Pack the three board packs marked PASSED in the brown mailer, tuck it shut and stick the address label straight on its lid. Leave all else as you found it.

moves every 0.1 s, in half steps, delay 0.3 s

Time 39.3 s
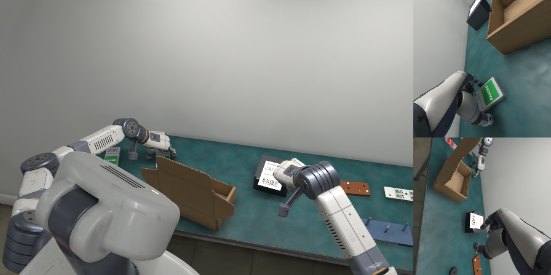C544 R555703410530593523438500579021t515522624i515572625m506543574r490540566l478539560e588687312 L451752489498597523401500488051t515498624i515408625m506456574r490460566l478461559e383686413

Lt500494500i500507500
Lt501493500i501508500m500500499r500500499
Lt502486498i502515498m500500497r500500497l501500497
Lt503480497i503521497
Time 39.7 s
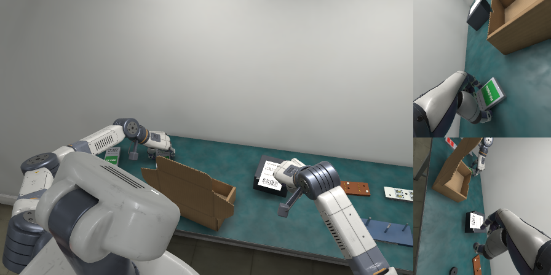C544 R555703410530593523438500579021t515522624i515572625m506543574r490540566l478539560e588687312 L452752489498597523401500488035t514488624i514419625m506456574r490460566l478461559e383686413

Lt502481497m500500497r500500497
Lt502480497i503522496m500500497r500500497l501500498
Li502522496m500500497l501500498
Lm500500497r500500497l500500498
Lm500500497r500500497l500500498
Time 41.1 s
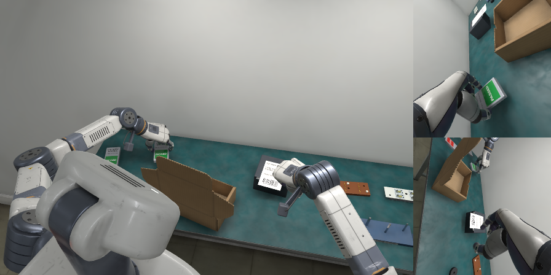C544 R555703410530593523438500579021t515522624i515572625m506543574r490540566l478539560e588687313 L453734486500597523400500502032t515486624i514421625m506455563r490459557l478459552e379678415

L527466438498566499500
L533476429497568501500
L538486423499570502500
L543494421500570500500e533500514
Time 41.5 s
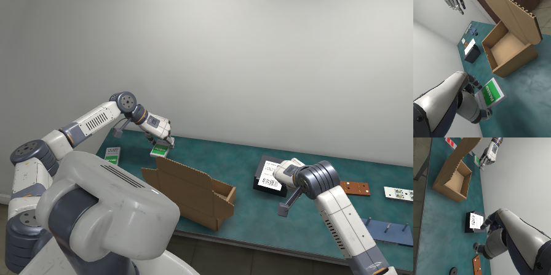C544 R555703410530593523438500579021t515522624i515572625m506543574r490540566l478539560e588687313 L457724476510597521409500541032t515486624i514421625m506455563r490458556l478458551e380676416

L546502420498568499500
L551508418497568501500
L555514413497568501500
L555516413500568500500
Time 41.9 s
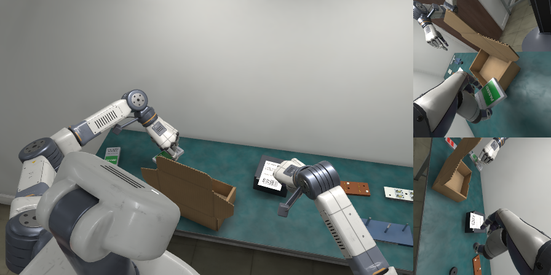C544 R555703410530593523438500579021t515522624i515572625m506543574r490540566l478539560e588688313 L465722461518597515436500577032t515486624i514422625m506455563r490458556l478458551e386676419

L553514418500564500500
L548512425499558502500e557506510
L535508445499544502500
L519504471
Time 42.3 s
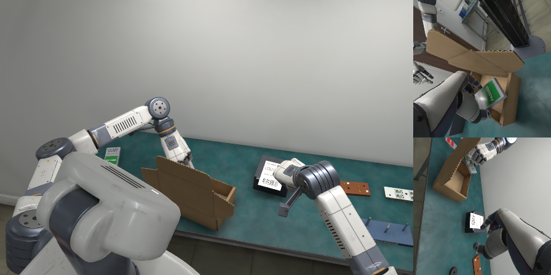C544 R555703410530593523438500579021t515522624i515572625m506543574r490540566l478539560e588688313 L475725444522597506477500597032t515486624i514421625m506455563r490458556l478458551e397679421

L503502493498506499500
Lt501479496r500499500
hold
L502504501
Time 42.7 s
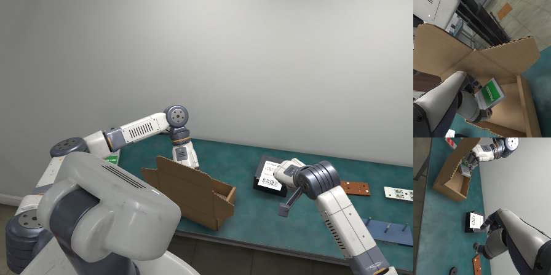C544 R555703410530593523438500579021t515522624i515572625m506543574r490540566l478539560e588687313 L480726436522597501496500600032t515486624i514421625m506455563r490458556l478458551e402680422

L508526501
L514552504
L512576503
L505586502
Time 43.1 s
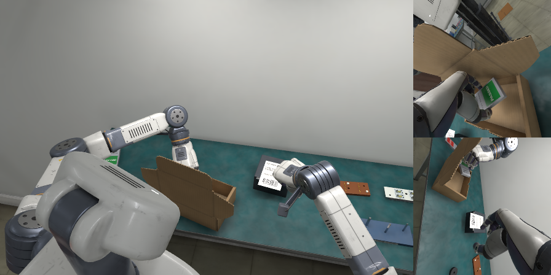C544 R555703410530593523438500579021t515522624i515572625m506543574r490540566l478539560e588687313 L480727436523597501496500600032t515485624i514421625m506455563r490457556l478458551e403680421

L502586501
L500576500e513524490
L500556500
L498536499t500484498i502516498
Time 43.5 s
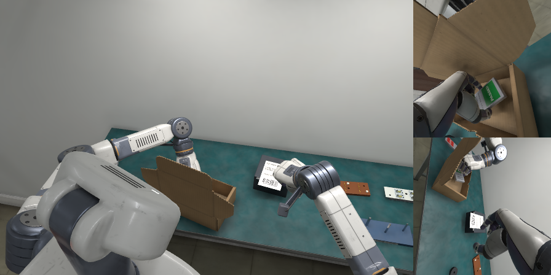C544 R555703410530593523438500579021t515522624i515572625m506543574r490540566l478539560e588687313 L482743437522597500496501600032t515485624i514421625m506455563r490457556l478458551e407687419

L500516500t500495500i501505500
Lt500501500i500499500
Lt501503500i500497500
Lt501505500i500495500
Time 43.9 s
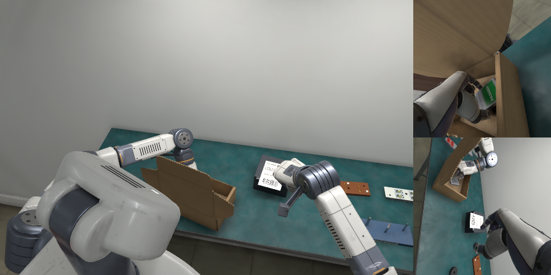C544 R555703410530593523438500579021t515522624i515572625m506543574r490540566l478539560e588687313 L482751437523597501496500600033t514486624i515421625m506455563r490457556l478458551e408689418

Lt501508500i500491500m500501505r500501502l500502503
Lt501508500i500491500m500501506r500502506l500501503
Lt501508500i501492500m500499507r500501504l501502506
Lm500500506r500501503l501501502
Lm500500505r500500502l501502503
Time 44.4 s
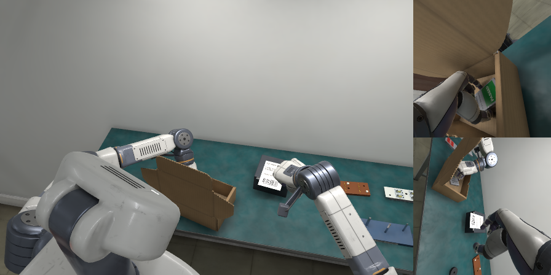C544 R555703410530593523438500579021t515522624i515572625m506543574r490540566l478539560e588687313 L482751437523597501496500600041t514491624i514414625m506456565r490458557l478459552e408689418

Lt500495500i500503500r500501505l500501504
Lt501486500i501511500m500501500r500500502l500500502
Lt501478499i501519500m500500497r500499498l501499498
Lt501479498i501520499r500500497l501499497
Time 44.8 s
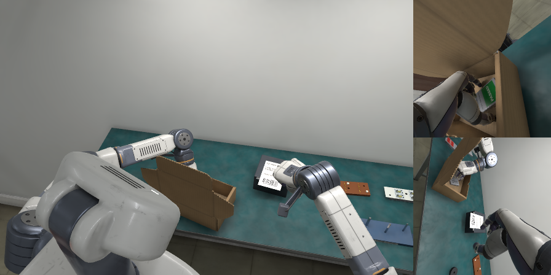C544 R555703410530593523438500579021t515522624i515572625m506543574r490540566l478539560e588687313 L482751437523597501496500600049t515497624i515409625m506456573r490459562l479461556e408689418

L498482499t501489499i501511499m500500497r500500497
L497444501t500498500i500503500m500500497r500500497l500499498
L489404506500496500500t500499500i500501500m500500499r500499499l500500499
L475388513500490500500t500499500i500499500m500500501r500500501l500500501e455454513
